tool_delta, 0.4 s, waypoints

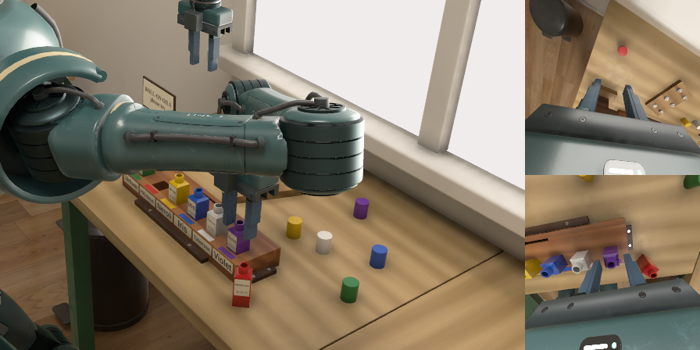R 9 615 937, 0 100 0, 67 0 -75, 40. L -85 533 1421, 0 100 0, 78 0 -62, 40. Base. Camera 699, 4 49 87, 100 -7 0

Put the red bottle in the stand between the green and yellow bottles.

R484522470500499416506 L500500500 B500500500
